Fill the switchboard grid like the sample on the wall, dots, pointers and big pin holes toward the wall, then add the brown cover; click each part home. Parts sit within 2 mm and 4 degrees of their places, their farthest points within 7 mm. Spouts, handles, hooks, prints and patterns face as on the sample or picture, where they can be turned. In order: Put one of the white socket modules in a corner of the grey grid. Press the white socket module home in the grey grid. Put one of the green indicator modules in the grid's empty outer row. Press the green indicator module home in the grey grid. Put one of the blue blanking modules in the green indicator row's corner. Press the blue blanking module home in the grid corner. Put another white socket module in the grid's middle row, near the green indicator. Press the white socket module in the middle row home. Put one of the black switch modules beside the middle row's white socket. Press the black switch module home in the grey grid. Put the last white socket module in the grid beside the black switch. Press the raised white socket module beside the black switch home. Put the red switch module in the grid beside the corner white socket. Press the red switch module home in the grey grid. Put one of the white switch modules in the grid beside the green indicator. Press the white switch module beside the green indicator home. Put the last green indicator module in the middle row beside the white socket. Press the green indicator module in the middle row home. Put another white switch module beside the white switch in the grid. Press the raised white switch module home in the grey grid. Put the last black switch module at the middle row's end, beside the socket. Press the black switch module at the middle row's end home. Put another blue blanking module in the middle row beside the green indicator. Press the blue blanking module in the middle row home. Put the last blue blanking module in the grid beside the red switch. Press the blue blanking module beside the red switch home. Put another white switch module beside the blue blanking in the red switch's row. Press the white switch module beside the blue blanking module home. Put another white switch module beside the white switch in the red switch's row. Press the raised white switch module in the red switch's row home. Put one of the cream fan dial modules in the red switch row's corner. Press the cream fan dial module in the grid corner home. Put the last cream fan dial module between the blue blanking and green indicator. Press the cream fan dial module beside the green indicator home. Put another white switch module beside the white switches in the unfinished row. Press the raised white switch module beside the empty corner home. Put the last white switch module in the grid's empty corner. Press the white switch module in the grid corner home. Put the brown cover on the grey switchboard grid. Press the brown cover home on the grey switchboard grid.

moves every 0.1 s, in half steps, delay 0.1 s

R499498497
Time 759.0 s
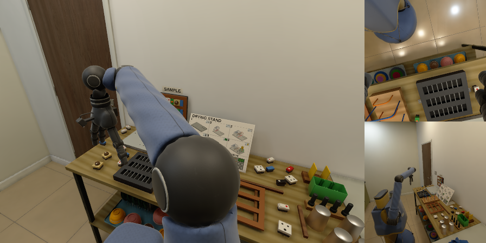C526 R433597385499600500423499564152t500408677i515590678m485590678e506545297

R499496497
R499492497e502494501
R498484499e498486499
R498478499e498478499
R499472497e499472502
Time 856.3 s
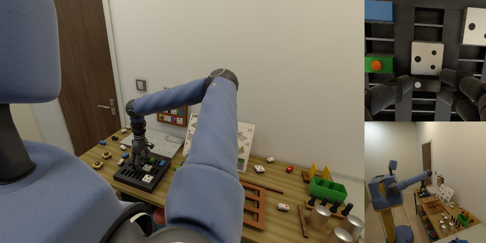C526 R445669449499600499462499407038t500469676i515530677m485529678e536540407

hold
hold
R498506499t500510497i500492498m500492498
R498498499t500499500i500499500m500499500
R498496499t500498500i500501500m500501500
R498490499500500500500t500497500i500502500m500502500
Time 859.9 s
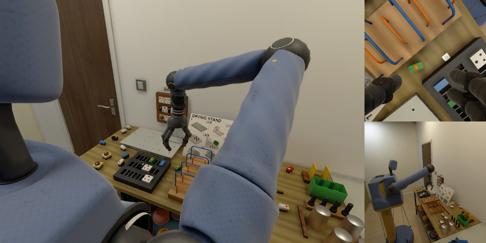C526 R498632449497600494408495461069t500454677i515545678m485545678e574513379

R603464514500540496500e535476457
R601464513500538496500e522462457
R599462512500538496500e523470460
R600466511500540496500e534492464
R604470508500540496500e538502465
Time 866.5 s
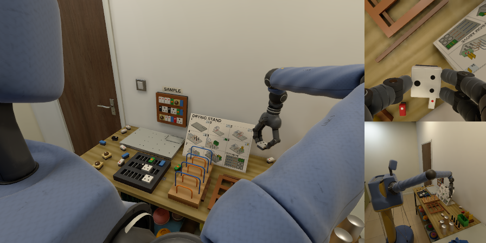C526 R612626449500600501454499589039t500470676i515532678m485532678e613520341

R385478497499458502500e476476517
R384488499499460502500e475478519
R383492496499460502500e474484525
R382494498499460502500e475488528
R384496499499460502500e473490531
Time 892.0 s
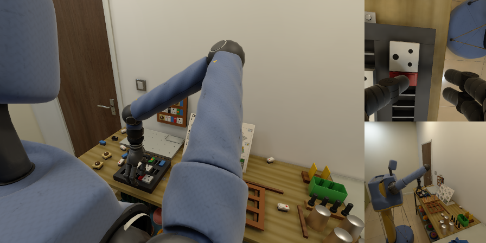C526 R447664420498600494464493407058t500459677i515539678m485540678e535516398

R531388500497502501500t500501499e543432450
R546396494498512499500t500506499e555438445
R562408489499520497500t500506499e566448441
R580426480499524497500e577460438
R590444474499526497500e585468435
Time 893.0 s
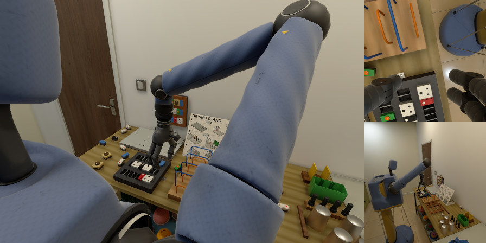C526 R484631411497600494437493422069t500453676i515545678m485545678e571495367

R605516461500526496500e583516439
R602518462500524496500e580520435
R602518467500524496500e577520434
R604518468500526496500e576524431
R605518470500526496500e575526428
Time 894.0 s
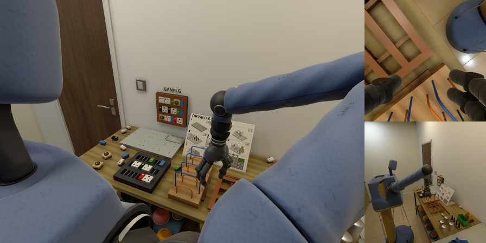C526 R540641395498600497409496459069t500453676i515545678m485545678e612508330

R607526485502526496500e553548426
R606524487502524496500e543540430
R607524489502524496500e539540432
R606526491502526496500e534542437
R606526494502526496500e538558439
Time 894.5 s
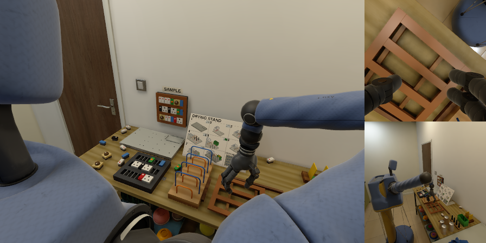C526 R569648391498600498402497481069t500453676i515545678m485545678e626521310

R607528492502526496500e538572439
R607528492502526496500
R607528492502526496500
R606526494502526496500
R606526494502526496500e514534464
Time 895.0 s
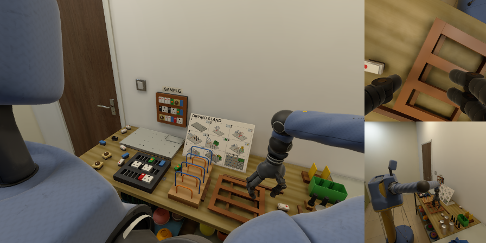C526 R598656389498600499400498504069t500453676i515545678m485545678e635535294

R604528495502524496500e510526471
R585530501502516496500
R562532507e507532499
R531520509e505528507
hold
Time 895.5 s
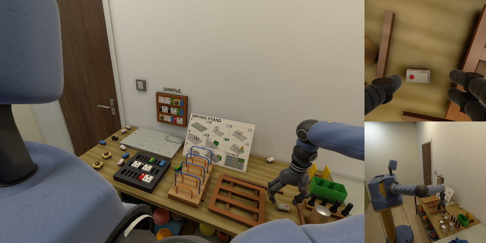C526 R622664389499600500402499521069t500453676i515545678m485545678e638542288

hold
hold
R496496498
R498500499500502500500t500504500i500496500m500496500
R499514497t500505500i500495500m500495500
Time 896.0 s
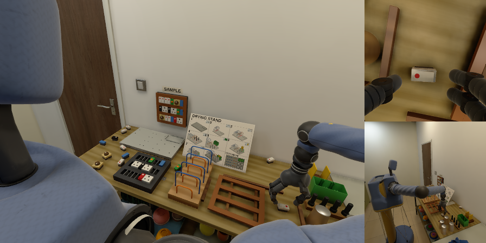C526 R623666389500600500402500521069t500453676i515545678m485545678e638544288

R501528498t500505500m500495500
R499530497t500505500i500495500m500495500
R498526499t500505500i500495500m500494500e505526503
R498516499t500505500i500495500e506530496
R498508499t500505500i500495500m500494500e505524494
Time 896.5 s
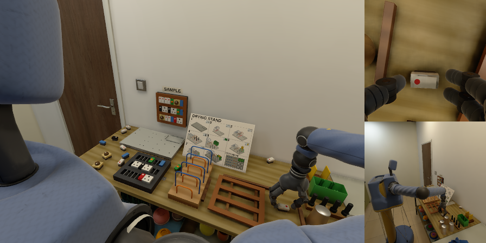C526 R624672389500600500402500522056t500460677i515538678m485538678e639547289

R496500498t500505500i500495500m500494500e503516499
R496498498t500505500i500495500m500494500
Rt500505500i500495500m500494500
Rt500501500i500495500m500494500
Rt500499500i500495500m500499499
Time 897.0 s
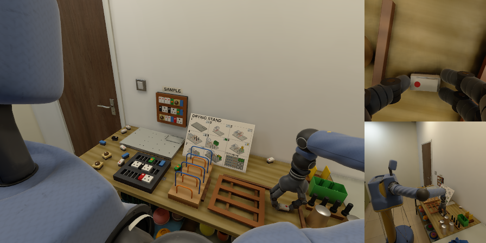C526 R624674389500600500402500522042t500467677i515531678m485531679e639551289

Rt500501500i500501500m500498499
R495492502t500510498i500496499m500493498
R481462511t500518495i500491497m500487497
R464432522500498500500t500523492i500485495m500483495
R438420529500490500500t500521493m500482495e490462524
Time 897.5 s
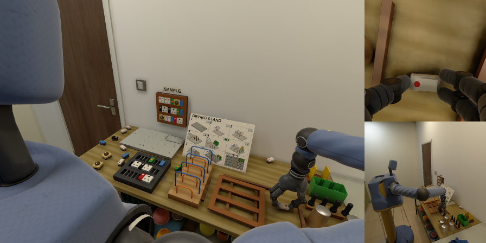C526 R623671390500600500402500522039t500468677i515529678m485530678e639550289

R417428527500480500500i500485496e485458537
R405438528500472500500t500518495i500487497m500483496
R402442529500470500500t500519494i500486496m500482495
R402446529499470502500t500520494
R402444529499470502500i500486496e478462556
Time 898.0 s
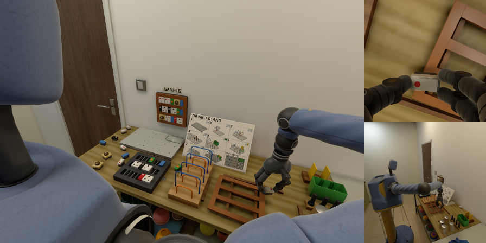C526 R603654397501600501400501504038t500469676i515528678m485529678e635539299

R402446529499470502500e473454558
R399446531500470500500t500518494i500487496m500484495
R399452531500470500500t500515495i500490497m500486496
R398456533499470502500t500514496m500487497
R399460536499470502500t500516495i500489497m500485496e463466569
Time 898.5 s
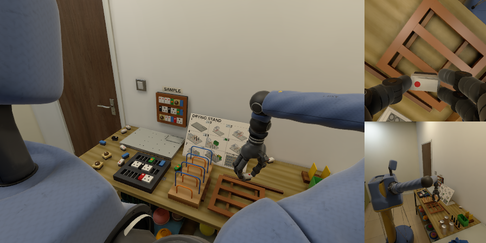C526 R577641406501600500403501477038t500469676i515528678m485530678e628528315

R398464538501470503500t500515495i500490497m500486496e449446568
R395468539501470503500t500514496e440436568
R395470539500472500500t500517495i500489497m500485496e440450573
R396474541500472500500t500519494i500487496m500484495e442466574
R397478544501470503500t500517495i500488497m500485496e446478571
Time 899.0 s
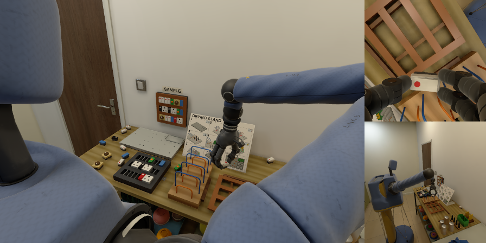C526 R551632416501600500412501452038t500468676i515528678m485530678e614514334

R397480544501470503500t500515495i500490497m500486496e443482572
R395482543501470503500e438484574
R394484545502470501500t500515496m500487497e433486574
R396486546502470501500m500486496e431490573
R395488547502470501500m500487497e428492571
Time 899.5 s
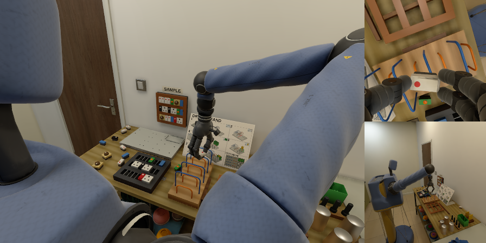C526 R524628428500600500429500430038t500468676i515528678m485529678e596507354

R395492547500470500500e424494569
R397496548500470500500t500516495m500486496e423498568
R397498548502470501500t500515496m500487497e423500564
R398502547501472503500t500516495m500486496e420502560
R396504546501472503500
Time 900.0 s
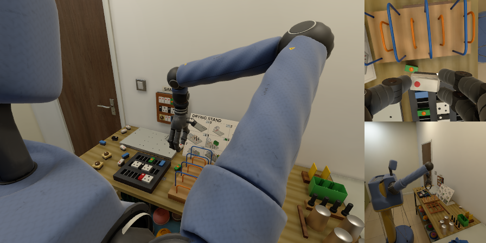C526 R498627441501600500450500413038t500468676i515528677m485529678e575505373

R397510548502482501500t500518495i500488497m500484496
R399516549502492501500t500516495i500489497m500486496
R399526547t500518495i500488497m500485496e414528559
R403536545t500520494i500487496m500483495e413532557
R411550542503500499500t500521493i500486496m500482495
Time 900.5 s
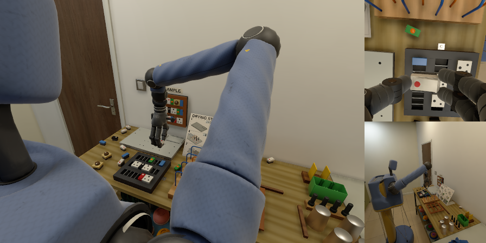C526 R471631454500600499463499407038t500468676i515528677m485529678e551508388

R421564541e435566557
R438582533e452582554
R456594525e463582546
R475590514e476568535
R487572507e488554523
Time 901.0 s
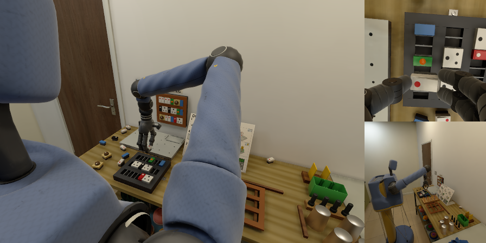C526 R453649463500600499463499407038t500469676i515528677m485529678e534523402

R496540503e498532513
hold
Rt500518494i500487496m500484495
Rt500514496i500491498m500487497
hold
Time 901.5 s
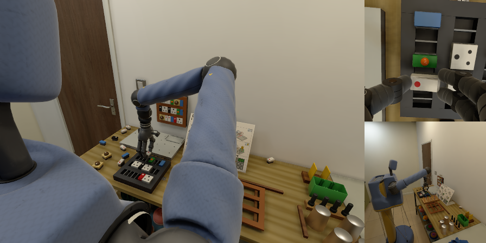C526 R452659465500600500463500407038t500469676i515528677m485529678e532530405

hold
R499502502500498500500m500487496
R501508503500496500500
R499514502
R498520499
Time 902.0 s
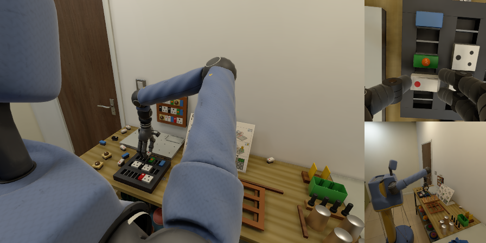C526 R452660465500600500464500407038t500468676i515529678m485530678e532530405

R499522497
R499520497
R498514499
R498516499
R498524499t500515495i500489497m500486496
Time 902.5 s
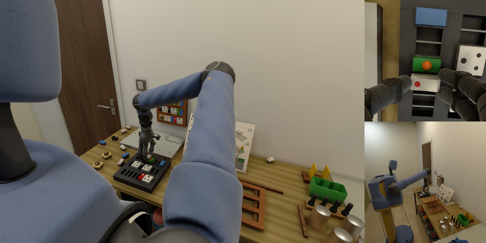C526 R452665465500600500464500407038t500469676i515529678m485530678e532534406

R498534499t500517495i500487497m500484496
R498534499t500519494i500486496m500483495
Rt500520494i500485496m500482495
hold
hold
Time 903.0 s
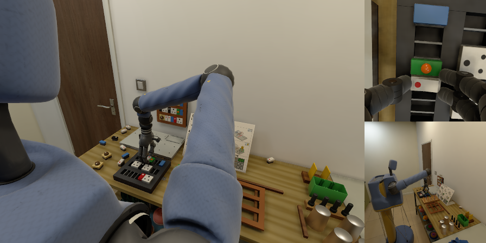C526 R452669465500600500464500407038t500469676i515529677m485530678e532537407

R497506501t500510497i500492499m500491498
R497498501t500499500i500499500m500499500
R497496501t500498500i500501500m500501500
R498490499t500497500i500503500m500503500
R498466499499500502500t500497500i500504500m500504500
R496442491495500502500t500497500e501468489
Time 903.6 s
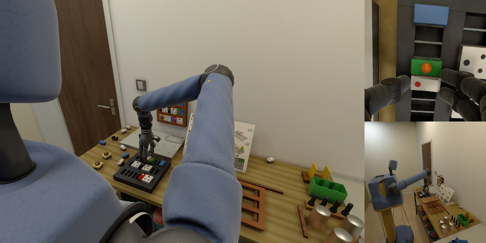C526 R452668465500600500464500407043t500466676i515531677m485532678e532536407

R485448459489500503500m500504499e505472489
R472472432488500505500t500498501i500502501m500502500
R479496449491500504500i500502501
R495510484t500498500i500502501
R501518503t500499500
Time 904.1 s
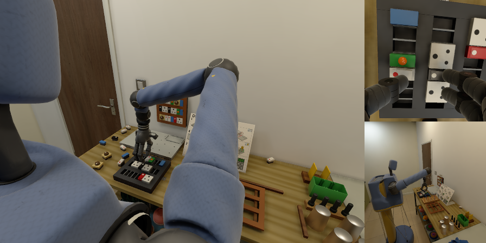C526 R448660455497600493465492407050t500463677i515535678m485536678e535532405

R500524504
R500530504i500501500
R500532504
R499526502
Rt500496502
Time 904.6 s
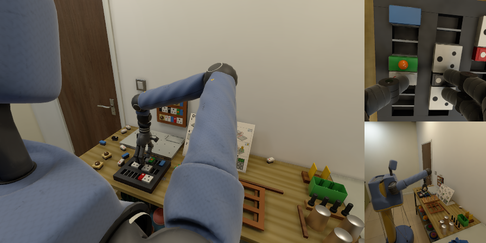C526 R449665457497600493464492407049t500465675i515536678m485536678e534535406

hold
Rt500493503
R498514495t500488503i500504500m500504500
R506484496493500501500t500480503i500509500m500509500
R521454499493504501500t500478503i500508500
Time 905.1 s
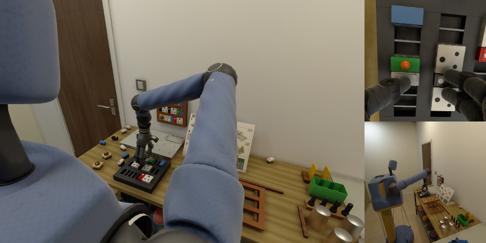C526 R449665458497600495464494407047t500467675i515537678m485537678e534535406

R552440500496512498500t500487501e540464478
R582450493500518496500t500501499e560464470
R598472487502520496500t500506499e572478469
R605492488501520494500
R606502491501520494500
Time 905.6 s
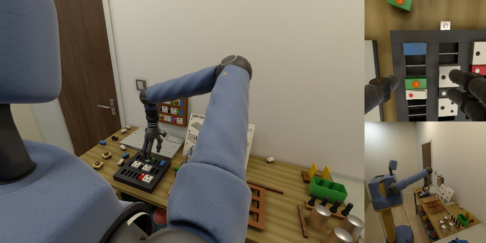C526 R465655457498600494454494411072t500450677i515545678m485545678e546528400

R602508489501520494500
R602514489503520495500
R596524488503520495500e560512475
R570540491503518495500
R539548493503514495500
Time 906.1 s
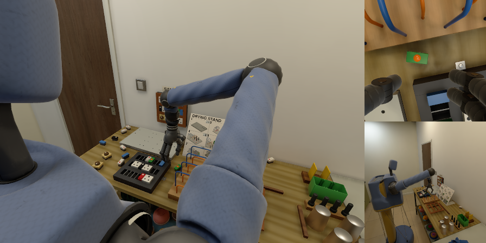C526 R495660454502600496437498422069t500453677i515545678m485545678e567530391

R515534497
R503512499
hold
hold
hold
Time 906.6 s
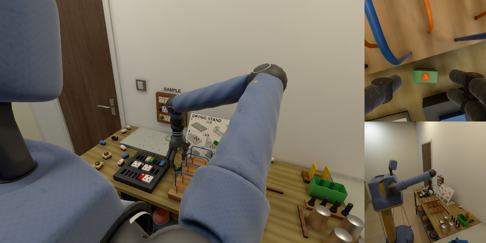C526 R498666454503600497434500425069t500453677i515545678m485545678e569533391

R496514498t500504500i500496500m500496500
R496530498499498497500t500505500i500495500m500495500
R496536498t500505500m500495500
R496528498500498500500t500505500i500495500m500495500
R497518496t500505500i500495500m500495500
